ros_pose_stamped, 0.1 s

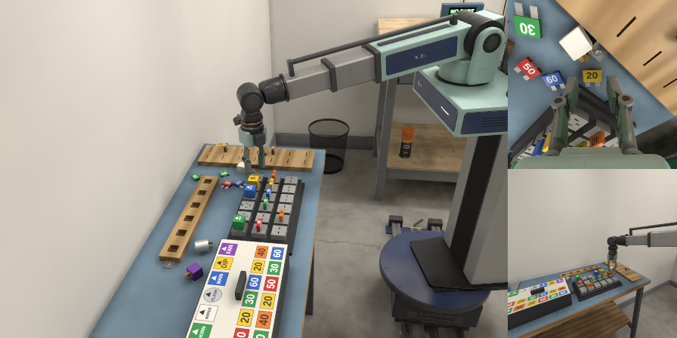R 711 117 864, 0 1 -100, -86 -51 0, 38. Base. Camera 709 1254 1588, 0 -84 -54, -100 3 -6
pose: {position: {x: 0.7111, y: 0.1174, z: 0.8643}, orientation: {x: -0.868, y: 0.496, z: 0.002, w: 0.004}}
gripper: {position: 0.0380}
base: {forward: 0.0000, left: 0.0000, turn_left: 0.000}

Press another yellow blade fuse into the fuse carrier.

pose: {position: {x: 0.7140, y: 0.1129, z: 0.8513}, orientation: {x: -0.868, y: 0.496, z: 0.032, w: 0.018}}
